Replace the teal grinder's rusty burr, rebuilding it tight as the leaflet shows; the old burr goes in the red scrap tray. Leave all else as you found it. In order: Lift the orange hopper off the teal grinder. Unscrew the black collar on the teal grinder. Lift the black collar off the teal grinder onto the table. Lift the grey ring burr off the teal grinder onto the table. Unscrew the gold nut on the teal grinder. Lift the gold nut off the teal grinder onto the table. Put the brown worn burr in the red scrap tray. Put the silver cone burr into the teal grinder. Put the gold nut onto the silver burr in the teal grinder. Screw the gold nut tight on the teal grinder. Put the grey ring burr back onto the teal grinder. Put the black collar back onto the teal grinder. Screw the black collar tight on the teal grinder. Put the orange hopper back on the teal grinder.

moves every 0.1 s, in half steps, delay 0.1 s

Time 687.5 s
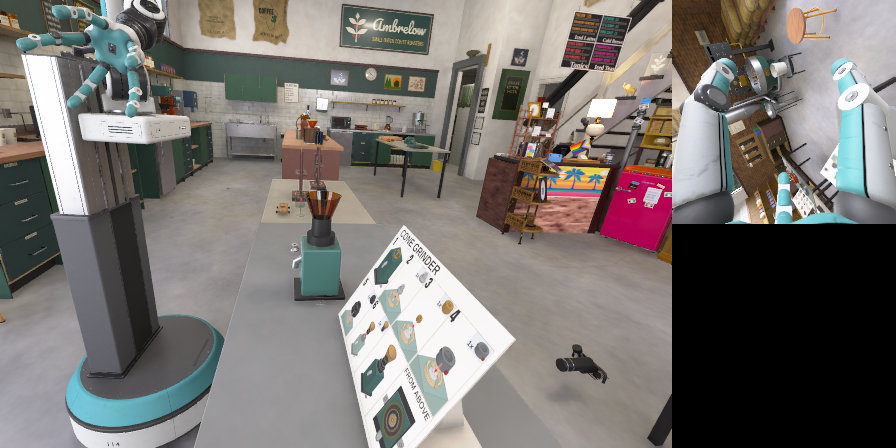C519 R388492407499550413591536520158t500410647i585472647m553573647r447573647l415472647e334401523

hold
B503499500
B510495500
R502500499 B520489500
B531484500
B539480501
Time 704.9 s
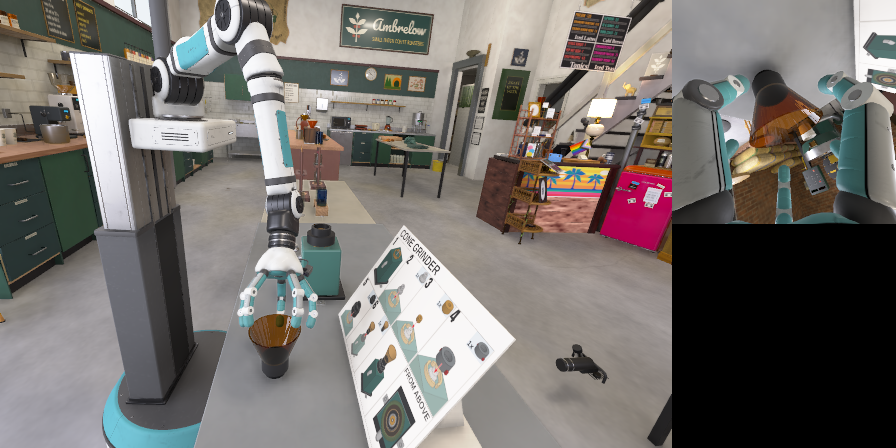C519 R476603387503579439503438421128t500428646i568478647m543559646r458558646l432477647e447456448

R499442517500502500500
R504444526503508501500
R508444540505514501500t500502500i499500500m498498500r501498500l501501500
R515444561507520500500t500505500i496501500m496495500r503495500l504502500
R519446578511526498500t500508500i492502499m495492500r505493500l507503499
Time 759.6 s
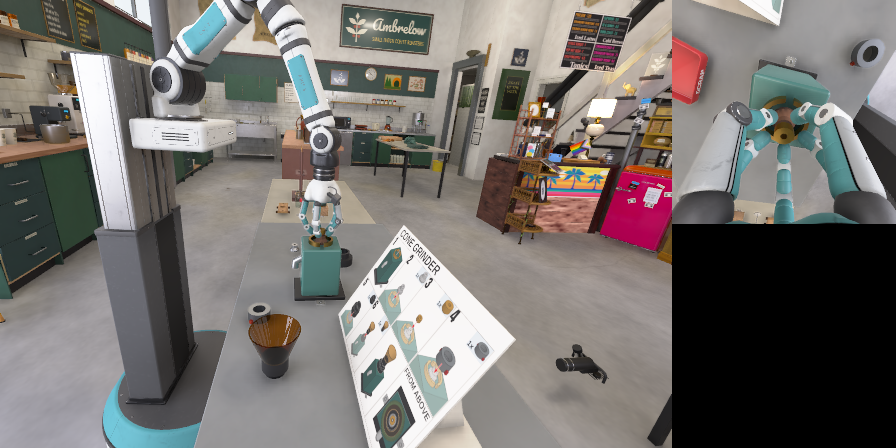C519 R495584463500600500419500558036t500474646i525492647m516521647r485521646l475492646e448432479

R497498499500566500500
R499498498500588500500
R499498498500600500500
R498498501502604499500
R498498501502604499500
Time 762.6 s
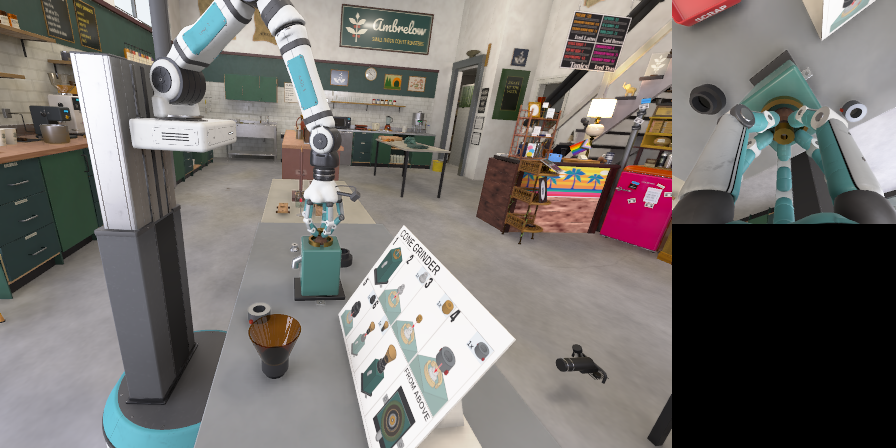C519 R495584463500600500400500498026t500479646i520494647m512516646r487517647l480493647e448432479

R499498498499490498500t500504500i495502500m497496500r503496500l505502500
R499498498499448498500t500504500i495502500m500501500r503496500l505502500
R498498501500418500500t500504500i500500499r500500499l500500499
R498500501500400500500t500502499i495501497m497495497r503496497l505502497
R497500499500396500500t500506496i488503493m492489494r508490493l512504493
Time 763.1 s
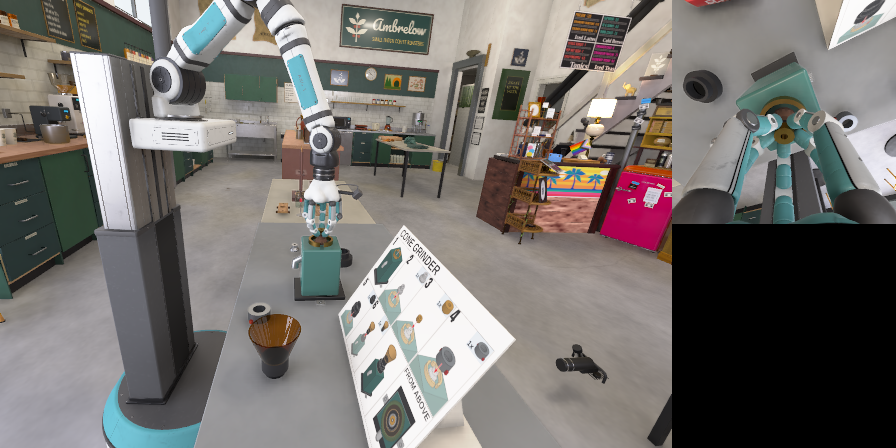C519 R495584463500600500414500450021t500483647i518495647m511516647r488515647l482494647e448432479

R497498499500396500500t500510494i481504490m489484491r512485490l518506490
R497498499500396500500t500512493i480505489m489484490r513484489l519507489
R497498499500396500500m489486490r512486489
R498498501500396500500i481504489r512486490
R500498500500396500500
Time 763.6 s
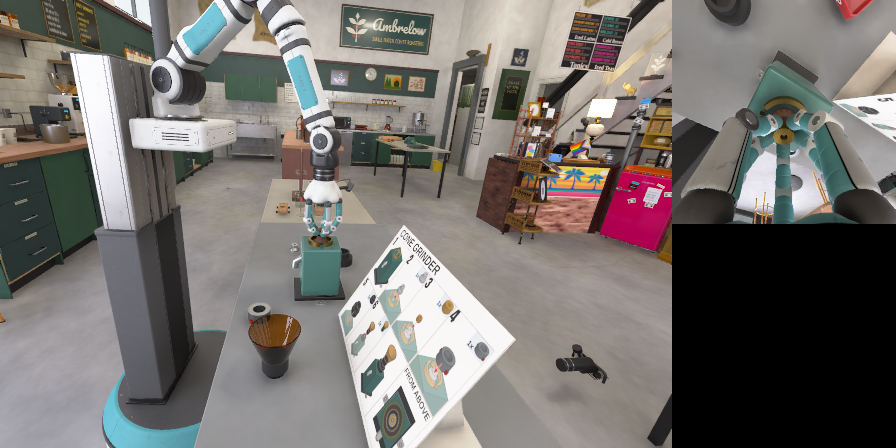C519 R495584463500600500494500400018t500483646i517496646m510513646r489513646l483494646e448432479

R499498498500396500500
R497498499500394500500
R498498501500394500500
R498498501500396500500
R499498498500396500500
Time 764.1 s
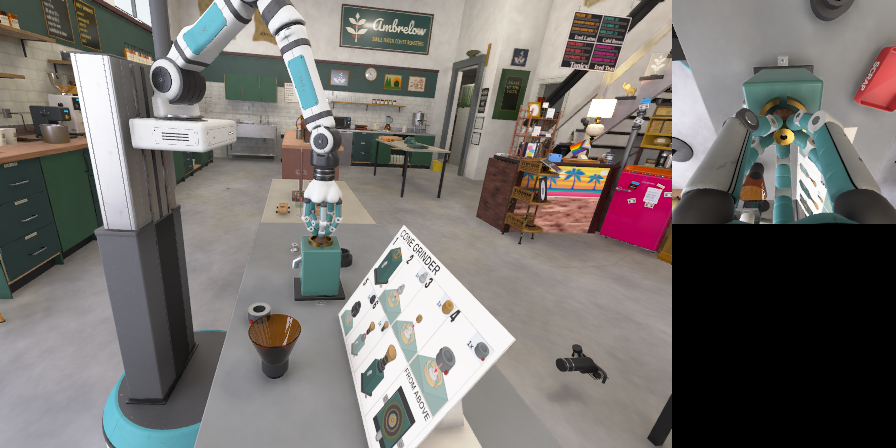C519 R495584463500600500580500440018t500483646i517496646m510513646r489513646l483494646e448432479

R499498498500396500500i481503489
R497498499500396500500
R497498499500396500500
R499498498500396500500
R499496498500396500500
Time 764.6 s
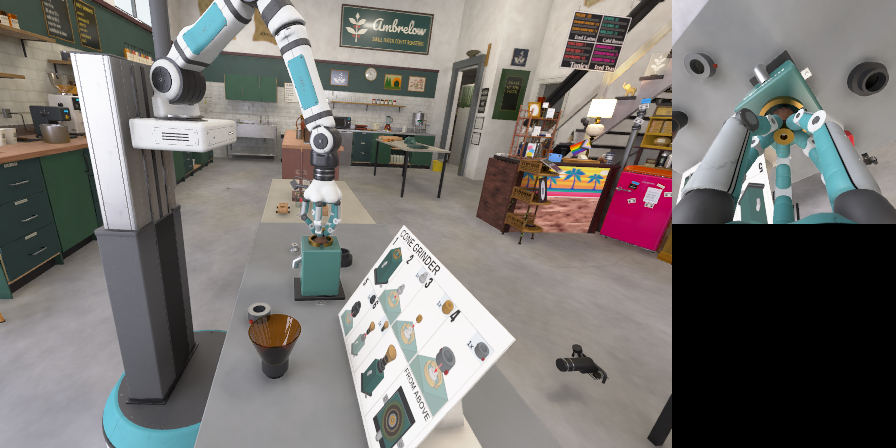C519 R495584463500600500594500533018t500483646i517496646m510513646r489513646l483494646e448432479

R498496501500396500500
R500498500500396500500i481502489m488487490r513487490l518506489
R499498498500394500500
R499496498499394498500
R499498498499396498500
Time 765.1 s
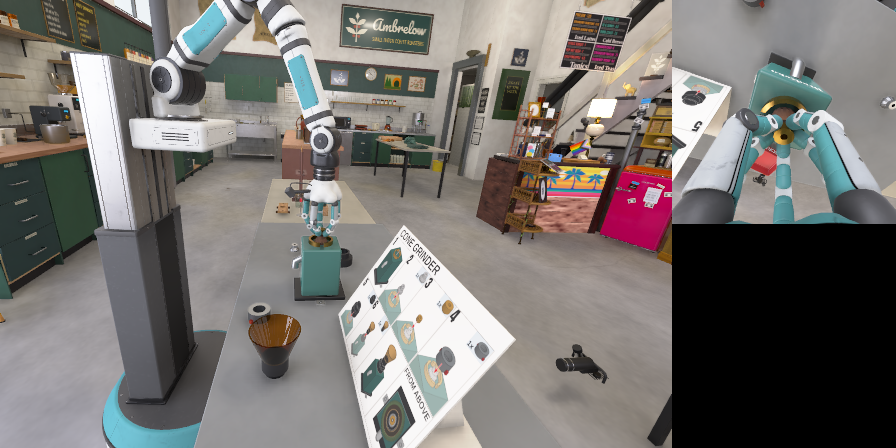C519 R495584463500600500524500597018t500483646i517495646m510513646r490513646l483494646e448432479

R499498498500396500500
R500496500500396500500t500508496i487501494m492491494r508491494l512504494
R500498500500396500500t500502499i497500499m498498499r502498499l503501499
R499498498500400500500t500499500i501500500m500501500r500501500l499500500
R497498499500418500500
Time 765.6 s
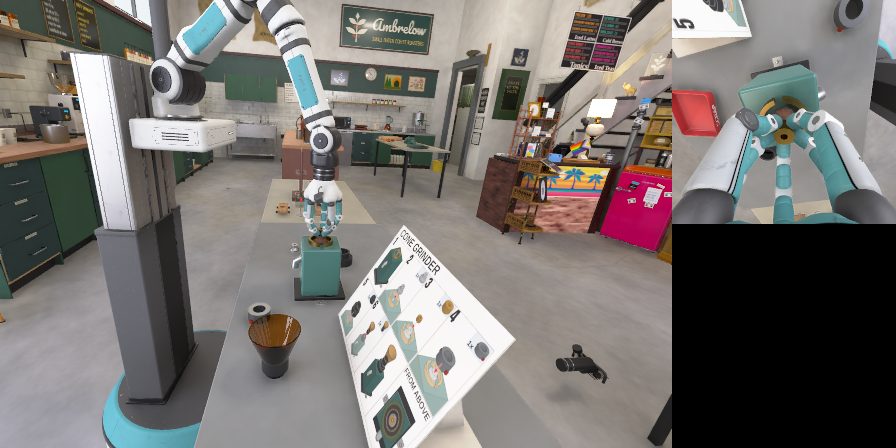C519 R495584463500600500434500575020t500482646i518495647m511515647r489514647l482494647e448432479

R498498501499442498500t500499499m500500499r500500499l499500499
R498498501499470498500i500499499m501500499r500500499
R497498499500490500500t500496500i503498499m502502499r498503499l497499500
Rt500493500i506497499m505506499r496507499l494498500
Rt500494501i506497500m504506500r496507500
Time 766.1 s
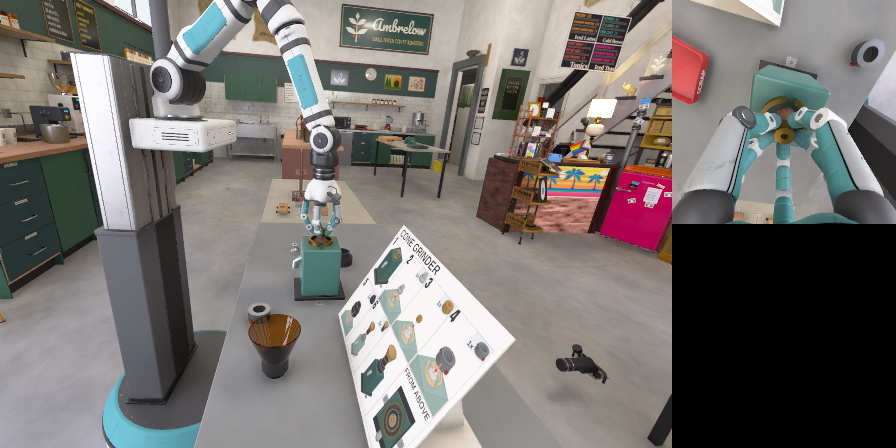C519 R495584463500600500416500554027t500478646i521494646m513517646r487517646l480493646e448432479

Rm503504501r498504501
R497500499500512500500i501499501
R497500499500532500500
R498498501500558500500l499500500
R498498501500582500500
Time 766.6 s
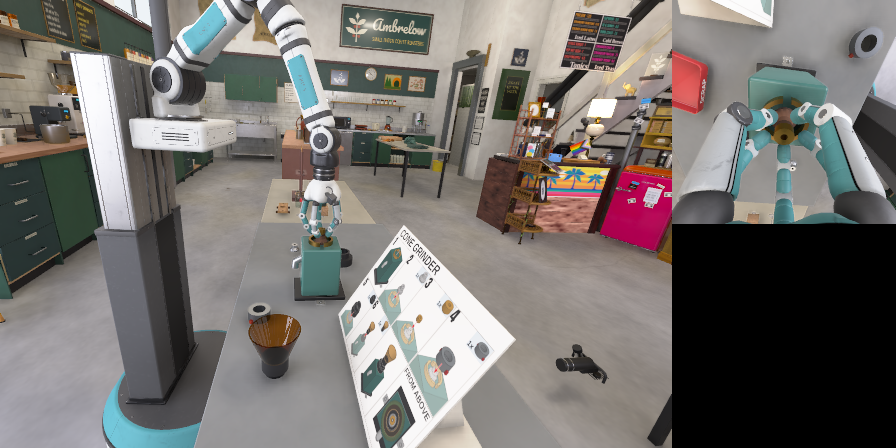C519 R495584463500600500431500572036t500474647i525492647m516521647r484521647l476492646e448432479

R497498499500598500500
R497498499500604500500
R499498498500604500500
R500498500499604498500
R498500501499604498500
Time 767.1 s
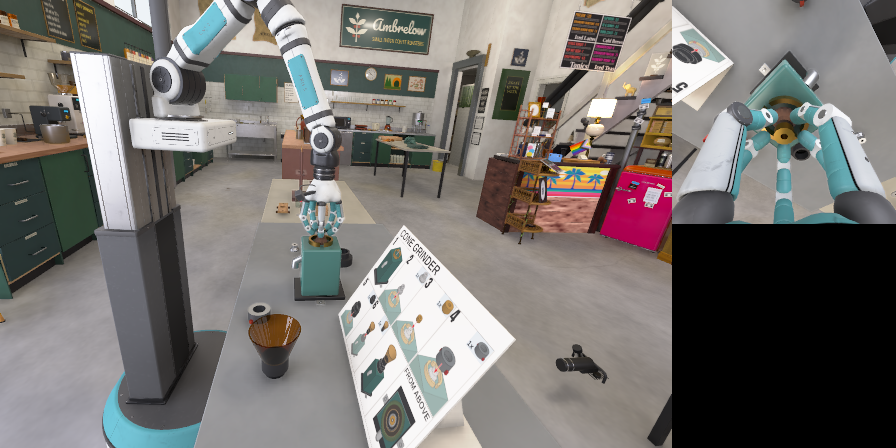C519 R495584463500600499520501598036t500474647i525492647m516521647r484521647l475492646e448432479

R497500499500604500500
R497498499502604499500
R497498499502604499500
R497498499500604500500
R500498500500604500500
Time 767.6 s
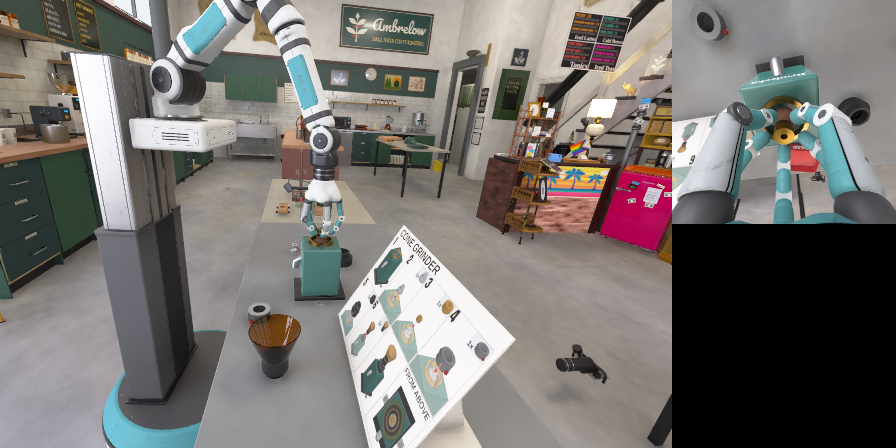C519 R495584463500600500592500538036t500474647i525492647m516521647r484521647l475492646e448432479

R500498500500604500500
R497498499500604500500
R497498499500604500500
R497498499500604500500
R497500499502604499500
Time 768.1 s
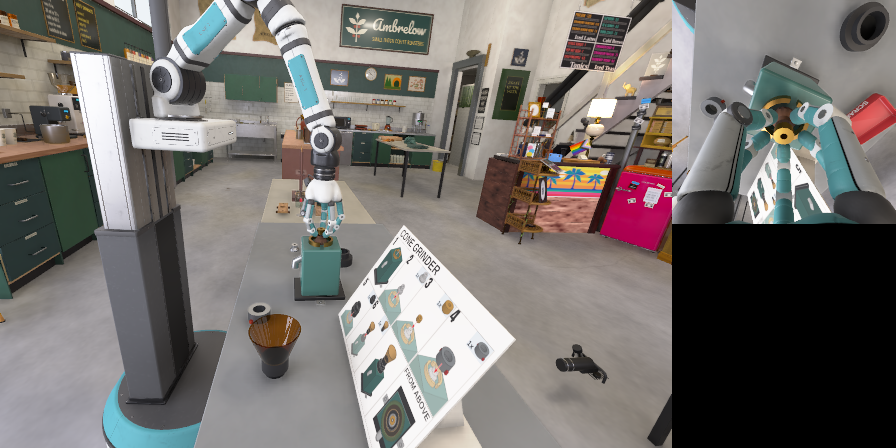C519 R495584463499600500583501444036t500474647i525492647m516521647r484521647l475492646e448432479

R500500500502606499500
R500498500500606500500
R497498499500604500500
R497498499500604500500
R497498499500604500500
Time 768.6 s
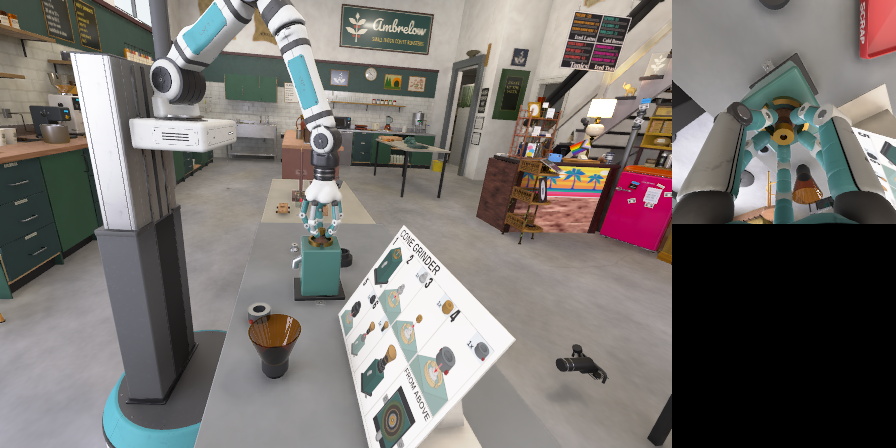C519 R495584463500600501499501400036t500474647i525492647m516521647r484521647l475492646e448432479

R497498499500604500500
R497498499500604500500
R497498499500604500500
R498498501500604500500t500502500i497501500m498498500r502498500l502501501
R498498501500604500500t500505500i494502500m497496500r503496500l504501501
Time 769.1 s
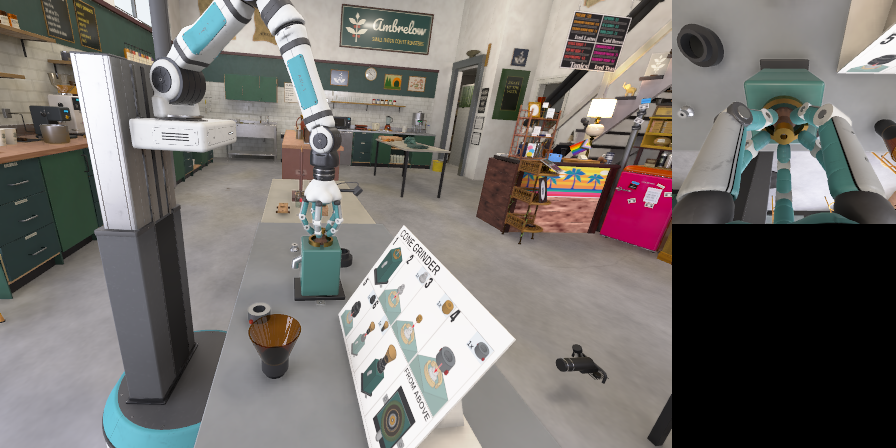C519 R495584463500600501416500446036t500475647i524492647m516521647r485521647l475492646e448432479

R497498499500598500500t500505500m497495500r503496500l505501500
R499498498500580500500t500505500i494502500m497495500r503495500l506502500
R499500498500554500500t500505500i494502500m496495500r503495500l506502500
R498500501498506501500t500505500i494502500m496495500r504495500l505502500
R498498501498460501500t500505500i498501499m496495499r504495499
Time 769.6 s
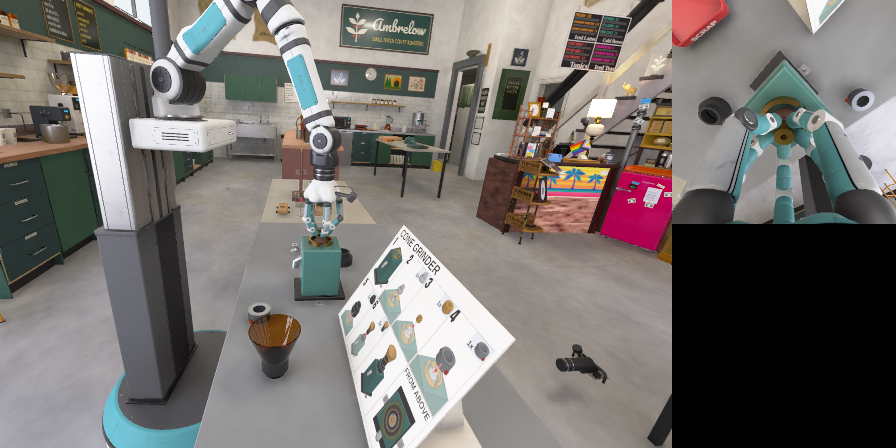C519 R495584463500600500400500500021t500482647i517494648m511515648r488515648l482494648e448432479

R498498501500424500500t500503498i493502496m497496497r504496497l506502497
R497500499502404499500t500507496i486504492m493490493r508490493l513505493
R497500499502398499500t500512492i480506487m489485488r511485488l519507488
R497498499500396500500i479506488m488484489r512485489
R497496499499394498500
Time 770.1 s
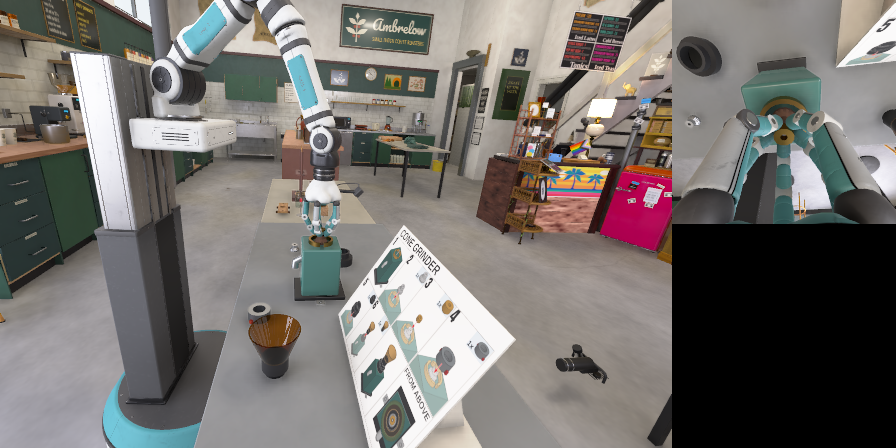C519 R495584463500600500435500424018t500483646i516495647m510513646r489514647l483494647e448432479

R497496499499396498500i480505488
R497496499500396500500l518508488
R497496499500396500500m489486489
R499496498500396500500
R499496498500396500500
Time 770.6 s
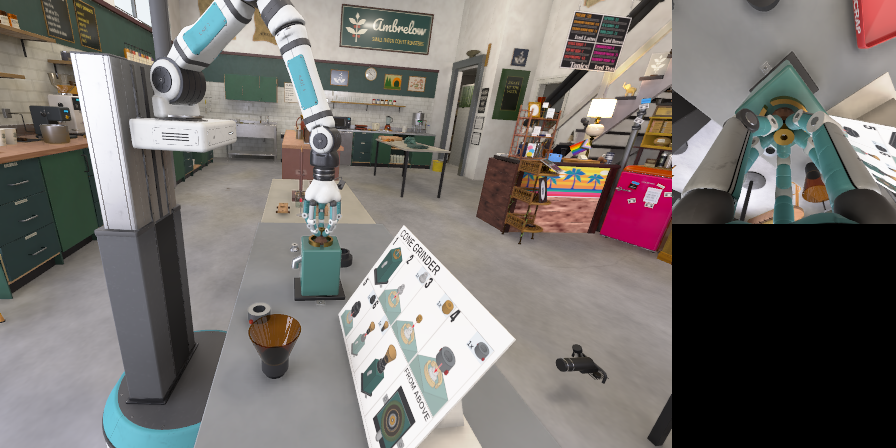C519 R495584463500600500527500404018t500483646i516495647m511513646r490514647l483494647e448432479

R499496498500396500500
R499496498500396500500
R499496498500394500500
R499496498500394500500
R499496498500396500500i480504488l518508489
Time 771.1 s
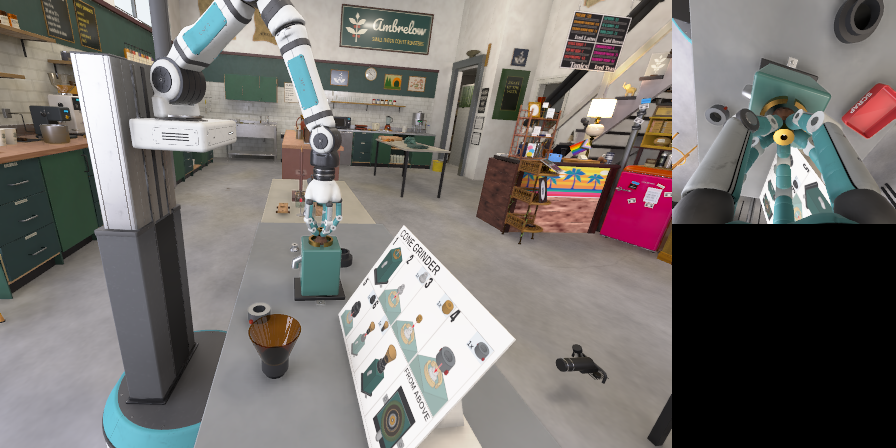C519 R495584463500600500595501470018t500483646i516495647m511513646r490514646l483494647e448432479

R500496500500396500500
R500496500500396500500
R499496498499396498500
R499496498499396498500
R500496500500396500500
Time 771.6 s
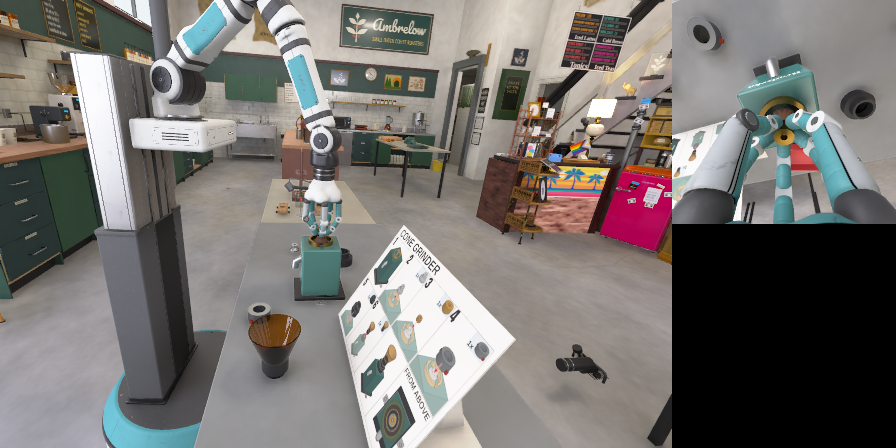C519 R495584463500600500578500562018t500483646i516495647m511513646r490514647l483494647e448432479

R500496500500396500500
R500496500500396500500
R500496500500394500500
R500496500499394498500i480504488m487487490
R498496501499396498500t500509495i483503491m490489492r509488492l514506492
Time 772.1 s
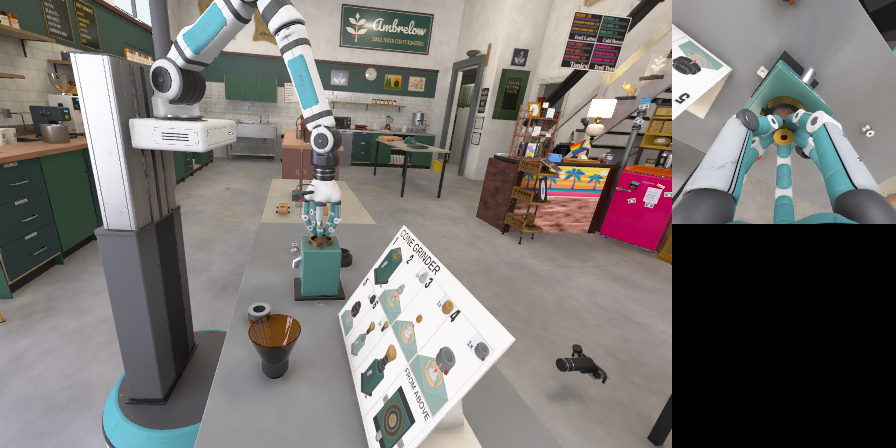C519 R495584463500600500491500600018t500483646i516495647m511513646r490514646l483494647e448432479

R498496501500396500500t500504498i493501497m496496497r504495497l506502497
R500496500500396500500t500499500i501500500m501500500r500501500l499500500
R497496499500412500500
R497496499500434500500t500499500m500500499r499500500l499500500
R497498499500462500500i500499499m500500499r500500499
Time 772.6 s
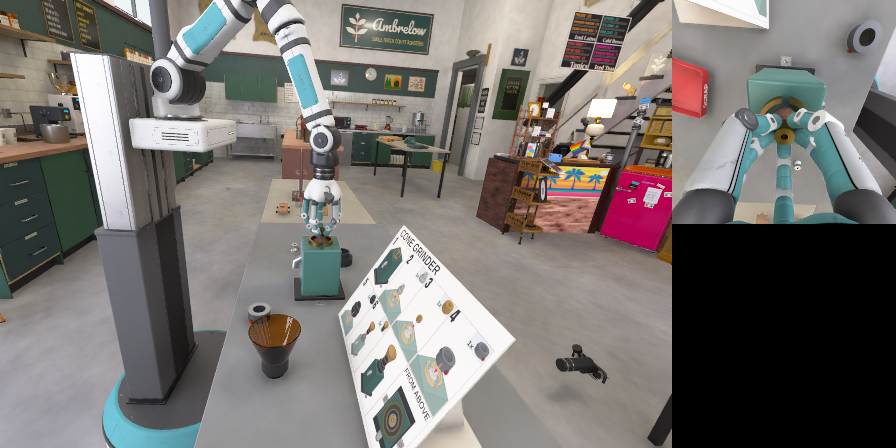C519 R495584463500600500419500559022t500482646i519495648m512515647r488515647l482493647e448432479

Rt500497499i501499499m501502499r499502499l498499499
R498500501500498500500t500494500i507497499m504505500r497506499l494498500
Rt500493500m504506500r496507499l494498500
R497498499m502505500r497505500l495499500
R497498499502504499500i502499500r499502500
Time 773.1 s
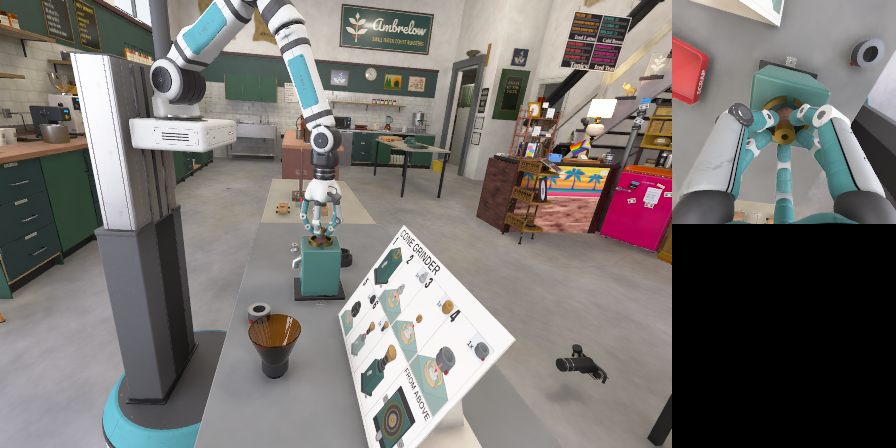C519 R495584463500600500416500554035t500475646i525492647m516520646r485521646l476492647e448432479

R497498499502522499500r500500501
R497498499500546500500
R497496499500574500500
R498496501500594500500
R498498501500600500500
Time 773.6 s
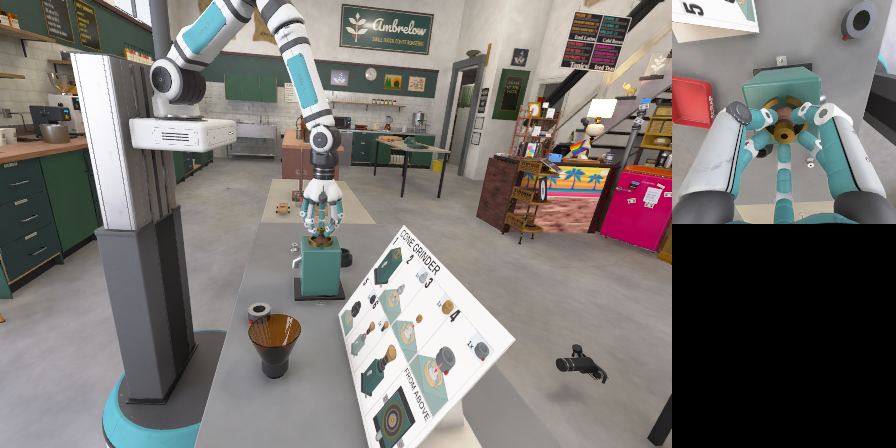C519 R495583463500600500454500589036t500474646i525492647m515521646r485521647l475492647e447431479

R497498499500602500500
R497498499500604500500
R497498499500604500500
R500498500500602500500
R500498500500602500500
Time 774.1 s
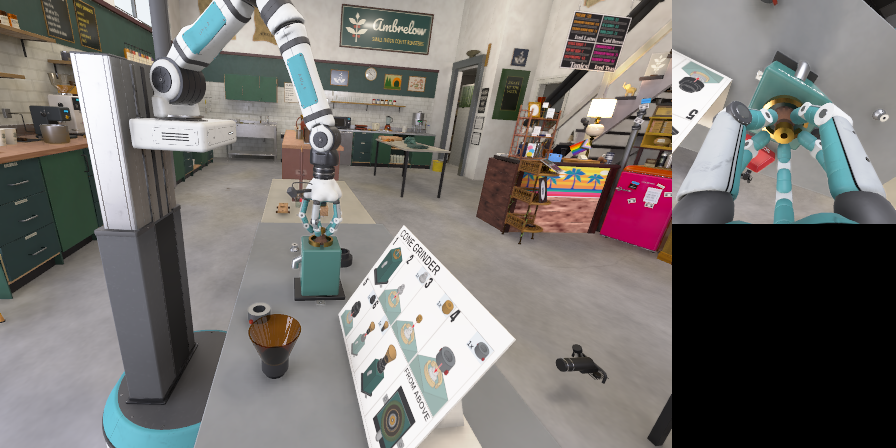C519 R495583463500600500547500588036t500474646i525492647m515521646r485521647l475492647e448431479

R497498499500602500500
R497498499500602500500
R497498499500604500500
R498500501500604500500
R500500500500602500500
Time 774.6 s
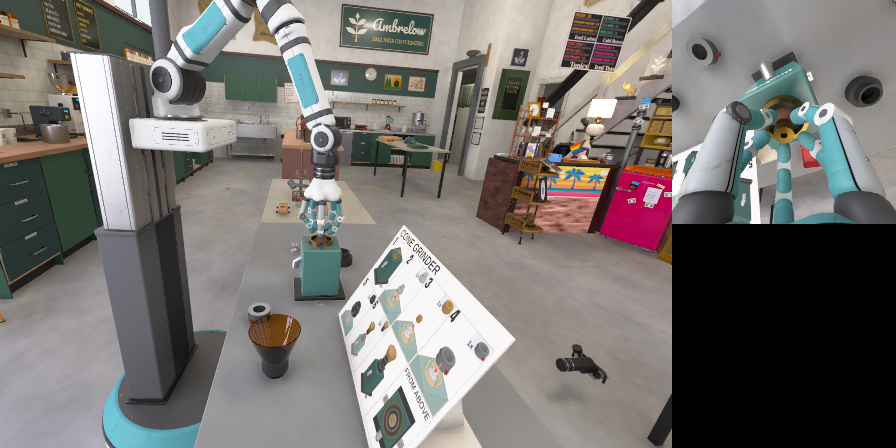C519 R495583463499600500599501510036t500474646i525492647m515521646r485521647l475492647e448432479

R499498498500602500500
R497498499501602497500
R497498499501604497500
R497498499500604500500
R497498499500602500500
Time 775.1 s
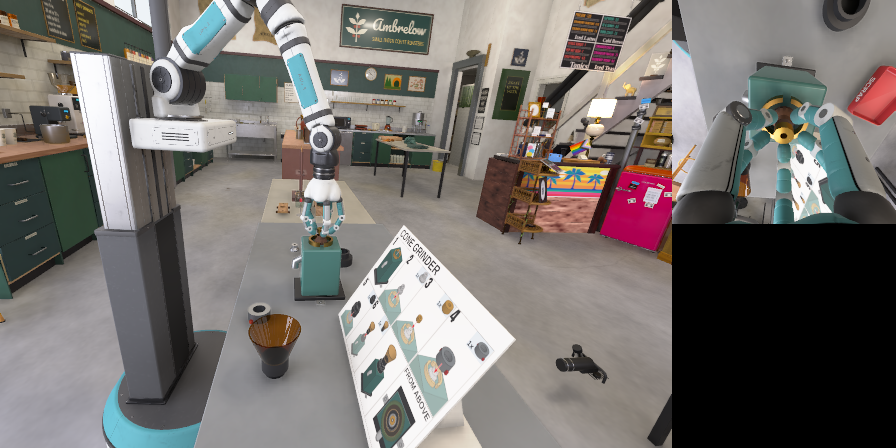C519 R495583463500600500564500424036t500474646i525492647m515521646r485521647l475492647e448432479

R498498501500602500500
R500498500500604500500
R499498498500604500500
R497498499502602499500
R497498499502602499500i499501500r501498500l501501500
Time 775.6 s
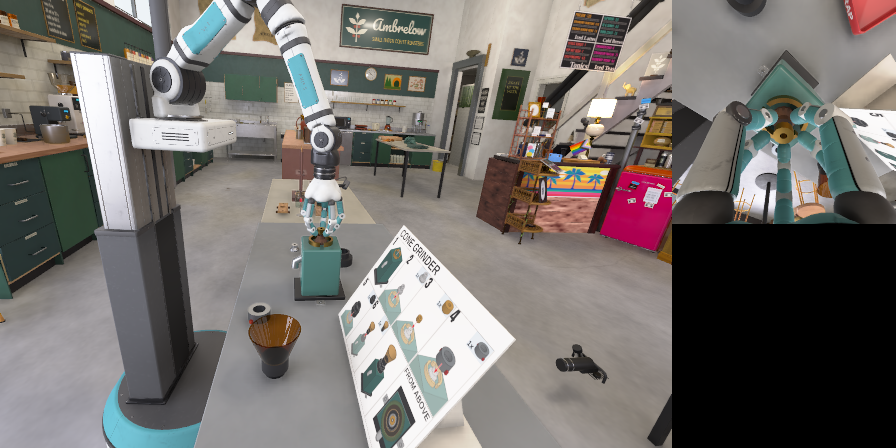C519 R495583463500600501473500404036t500474646i525492647m515521646r485521647l475492647e448432479

R497498499500602500500t500504501i495502500m498497501r503495500l505502500
R497500499500602500500
R498500501500586500500t500504500i495501500m498496500r504495500l505501500
R497498499500564500500t500506500i495501500m497495500r504495500l505501500
R497498499500520500500t500506500i495501500m497495500r504495500l505501500
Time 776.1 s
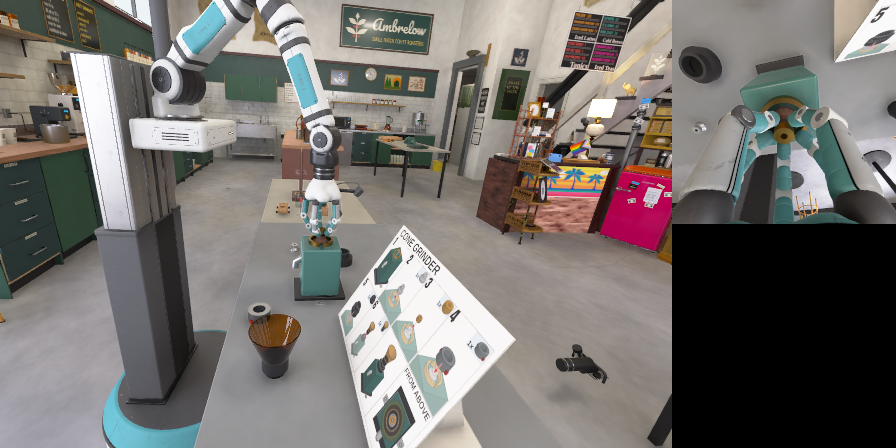C519 R495583463500600501411500455025t500479647i520494647m513518647r489516647l481494647e447432479

R497498499500472500500t500505500i495502500m497496500r501499499l505502500
R500498500500434500500t500500499i495502500m496495500l503501500
R500498500500410500500t500504498i496501498m497496498r504495497l504502498
R497500499499400498500t500509495i490503493m494490493r509488493l511504493
R497500499499398498500t500514493i484504489m490484488r512483489l517507489
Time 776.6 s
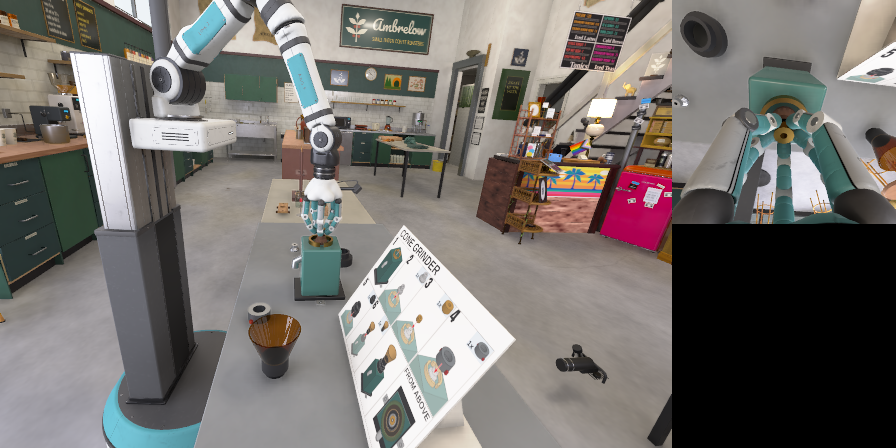C519 R495583463500600500452500412020t500482647i517495647m510515647r490514647l483494647e447432479

R498498501500396500500t500514493i482505489m490483488r512483489l518508488
R500498500500396500500
R500496500500396500500
R500496500500398500500l516509489
R500498500500398500500i482504489
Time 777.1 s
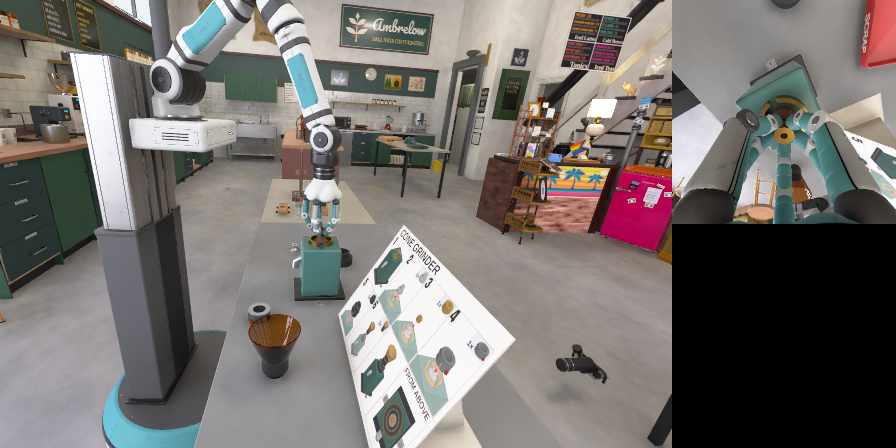C519 R495583463499600500546500411018t500483647i516495646m510515647r490514647l484494646e448432479

R500496500500396500500
R500496500500396500500
R498498501500398500500
R498496501500398500500
R498496501502396499500
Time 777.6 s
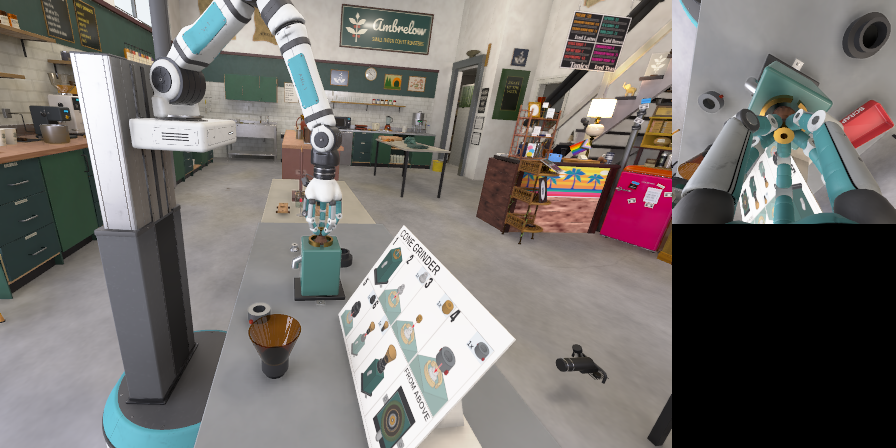C519 R495583463499600500599501488018t500483647i516495646m510515647r490514647l484494646e448432479

R498498501502396499500
R498496501500398500500m491483489l516510490
R498496501500398500500
R498498501500396500500
R497496499500396500500
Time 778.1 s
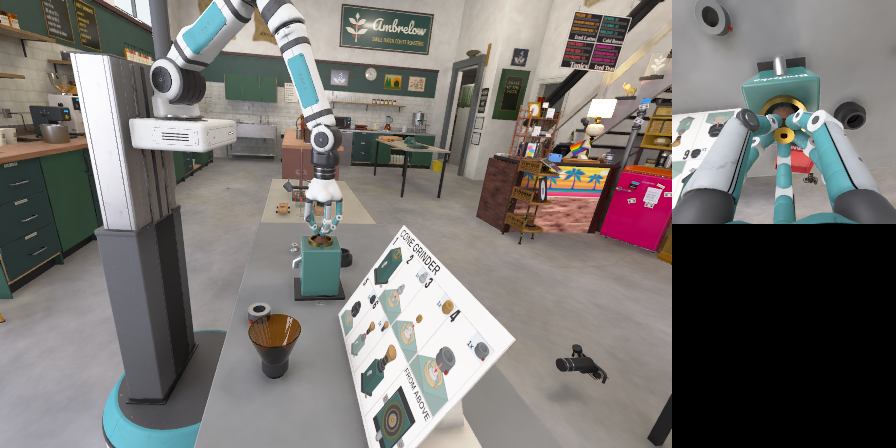C519 R495583463500600500566500575018t500483647i516495646m510514647r491514647l484494646e448432479

R497496499500398500500
R497498499500398500500
R497496499500396500500
R497496499500396500500
R497498499500398500500
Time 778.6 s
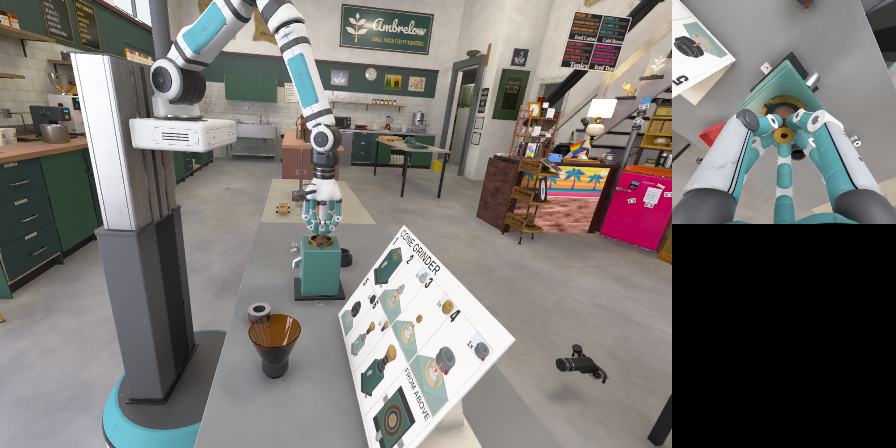C519 R495583463500600500474500597018t500483647i516495646m510514647r491514647l484495646e447431479

R498498501500398500500
R498498501500410500500i482504489m491482488r509483489l516509489
R497498499500430500500
R497496499500456500500
R497492499502482499500
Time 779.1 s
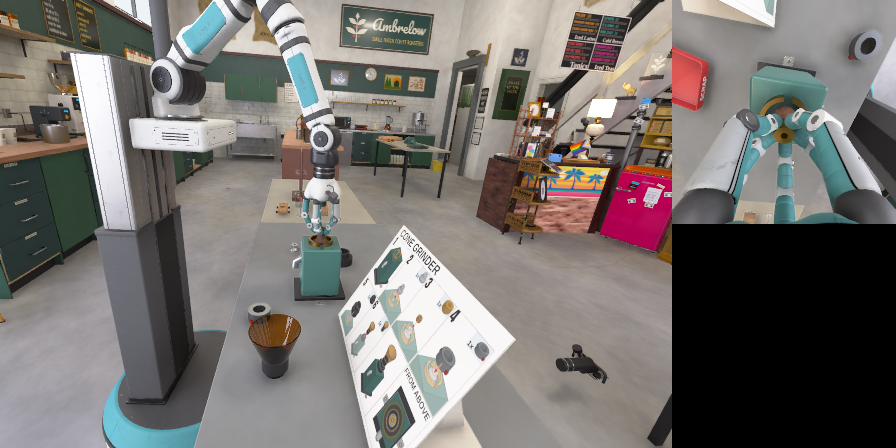C519 R495583463500600500417500555018t500482647i516493646m511513646r492514647l484496646e447431479

R497492499i483506490m490484489r507482490l517507490
R497494499500500500500
Rt500512494i485507491m491487491r504484492l514505491
Rt500510495i488506493m492489493r503486494l512504493
hold
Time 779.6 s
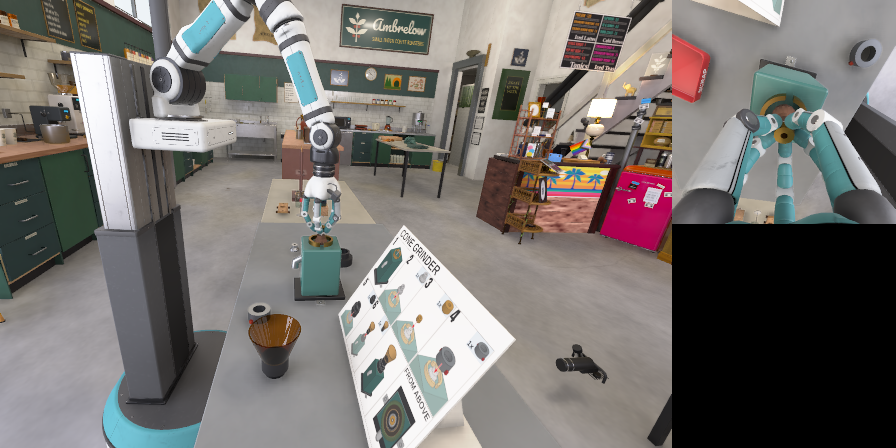C519 R495582463500600500416500554019t500482647i516494646m511514647r491514647l484495647e447430479

R499494498
R499490498i487504493m494487492l512507492
R503482505r506487493l513507492
R511476514500496500500
R526480531500492500500t500511494i486503492m493486491r507486492l513508491
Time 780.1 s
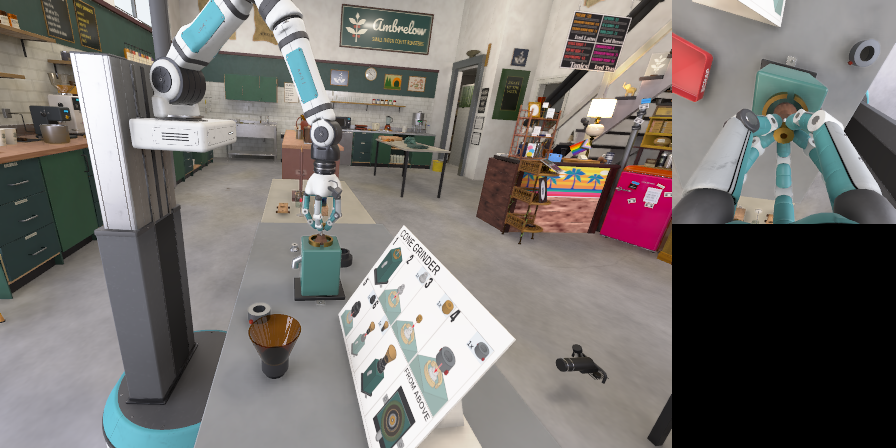C519 R496579464500600500415500553019t500482647i516495646m510514647r490513647l484494647e445429481

R542494547500486500500l514508491
R554512559500484500500t500512494
R561530566500482500500i485504492m493485491l514508491
R564544569502482499500r508485491
R563552567502482499500t500513493i483504490m492483489r509484490l516509489
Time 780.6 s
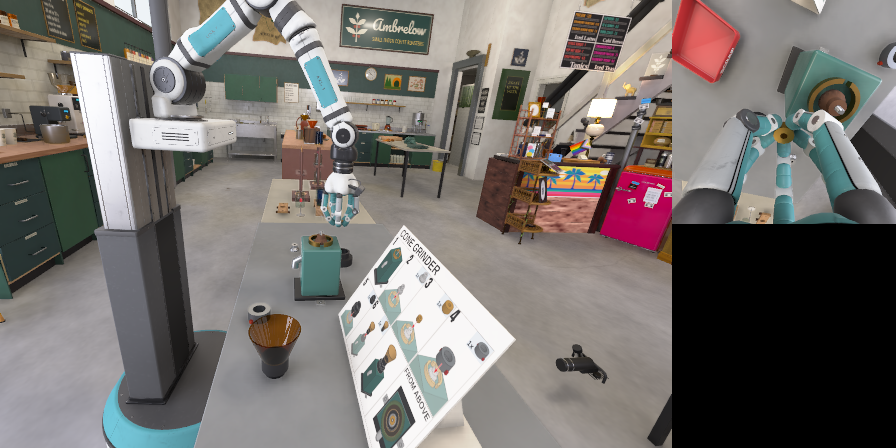C519 R511584480500600500408500539019t500482647i516495646m511514646r490513647l484494646e455437489

R560556564501484497500t500514493i482505490m491483489r509483490l517510489
R559560563501486497500t500514492r509483489
R556564562500486500500
R555566560500488500500
R557566559501488497500
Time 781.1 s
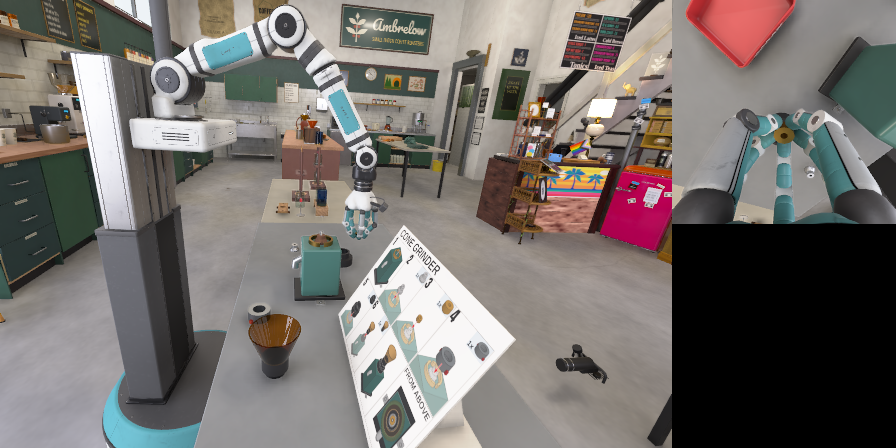C519 R528601498499600500404499526018t500483647i516495646m511514646r490513647l484494646e467457499

R557566559501488497500
R555566560502488499500
R554566559502490499500
R550564552501492497500
R542558543501494497500
